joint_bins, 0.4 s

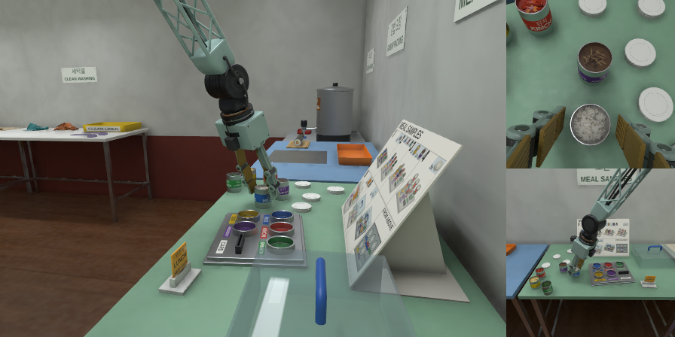R joints -29 39 104 0 14 -1, 808 440 909, 34 19 -92, 49 -87 0, 74. Torso joints 65. Base. Camera 493 -476 1205, 29 93 -23, 95 -30 -2

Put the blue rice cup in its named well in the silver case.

128 128 128 128 128 128 49 128 128 128 128
